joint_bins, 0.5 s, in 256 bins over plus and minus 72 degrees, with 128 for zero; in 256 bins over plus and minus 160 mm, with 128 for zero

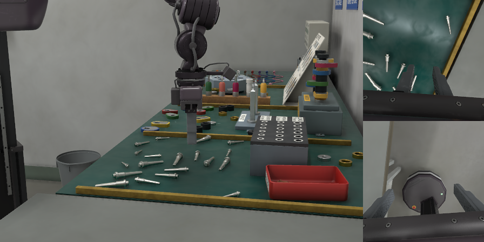R joints -8 1 -2 112 3 -104 24, 404 -215 1004, 0 0 -100, -41 -91 0, 110. L joints 60 60 -75 89 -78 -15 -7, 475 341 1028, 2 0 -100, 84 -54 2, 33. Torso joints 945. Base. Camera 1348 -226 1311, -83 51 -23, 53 85 -1

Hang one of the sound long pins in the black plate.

128 128 128 128 128 128 128 255 120 124 123 146 134 131 150 77 127 128 128 128
